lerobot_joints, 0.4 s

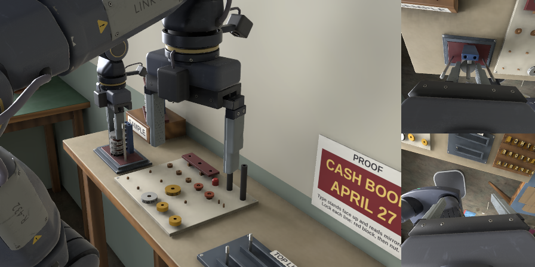R joints -5 -24 1 103 -20 102 3, 232 -306 300, 0 0 -100, 0 -100 0, 110. L joints -4 40 -1 76 -21 66 -6, 557 210 71, 0 0 -100, -32 -95 0, 35. Torso joints 489. Camera -198 -657 567, 72 56 -41, 62 -79 0
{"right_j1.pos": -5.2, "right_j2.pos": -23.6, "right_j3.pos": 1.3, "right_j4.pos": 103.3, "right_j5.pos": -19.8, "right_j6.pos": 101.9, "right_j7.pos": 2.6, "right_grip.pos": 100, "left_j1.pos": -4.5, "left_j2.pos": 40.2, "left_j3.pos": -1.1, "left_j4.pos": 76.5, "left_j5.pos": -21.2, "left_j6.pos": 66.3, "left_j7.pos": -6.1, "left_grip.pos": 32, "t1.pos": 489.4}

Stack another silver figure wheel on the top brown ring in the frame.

{"right_j1.pos": -5.2, "right_j2.pos": -23.6, "right_j3.pos": 1.3, "right_j4.pos": 103.3, "right_j5.pos": -19.8, "right_j6.pos": 101.9, "right_j7.pos": 2.6, "right_grip.pos": 100, "left_j1.pos": -4.3, "left_j2.pos": 40.4, "left_j3.pos": -1.1, "left_j4.pos": 76.6, "left_j5.pos": -21.2, "left_j6.pos": 66.0, "left_j7.pos": -6.1, "left_grip.pos": 46, "t1.pos": 489.4}
